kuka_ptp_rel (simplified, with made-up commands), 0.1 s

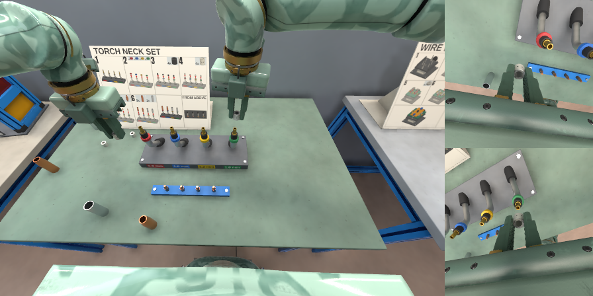R joints 120 16 -101 94 -102 101 -124, 473 -28 232, 0 0 -100, -21 -98 0, 17. L joints 113 63 -97 119 135 -112 93, 428 282 200, -1 0 -100, 0 -100 0, 16. Torso joints 283. Base. Camera 162 2 509, 59 1 -81, 2 -100 0

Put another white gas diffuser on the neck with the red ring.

R: GRIP(0.0)
L: PTP_REL {A1 0.79, A2 -3.01, A3 0.15, A4 -2.95, A5 1.36, A6 -0.62, A7 0.40}
L: GRIP(0.4)
